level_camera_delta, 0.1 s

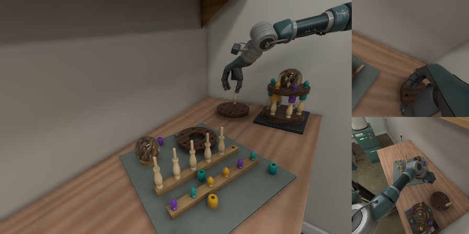R 218 230 698, 0 100 1, -49 -1 87, 38, tips 15 20 124, 24 73 126, 7 73 125, -10 40 66, -21 40 59. Base. Camera 421, -4 44 90, 100 9 0

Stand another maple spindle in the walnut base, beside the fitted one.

R477507447499480500501t500500499i500500500m500500500r500500500l500500500 B500500500
